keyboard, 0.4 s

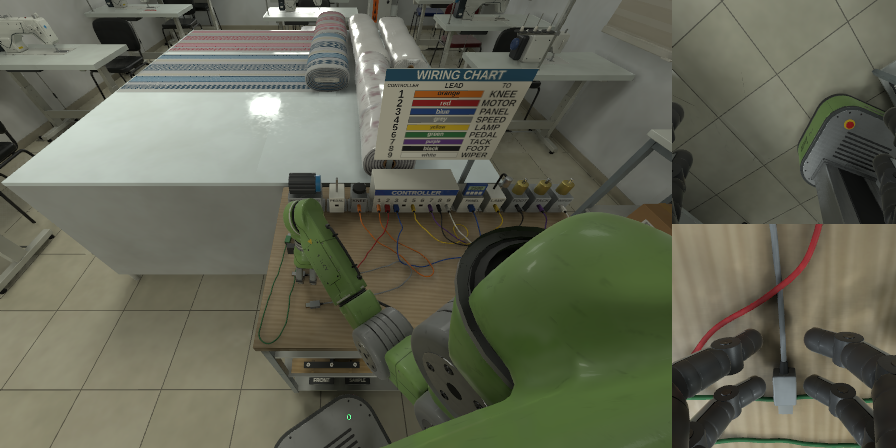R -80 695 396, -3 100 0, -6 0 -100, 26, tips 19 -21 146, 18 21 146, -18 21 146, -18 -21 146. L -565 693 -96, 0 100 0, 61 0 79, 126, tips 18 74 147, 18 -74 147, -18 -74 147, -18 74 147. Base. Head -30 50. Camera 719, 0 76 65, 100 0 0

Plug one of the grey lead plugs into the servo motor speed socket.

R> d1 f7
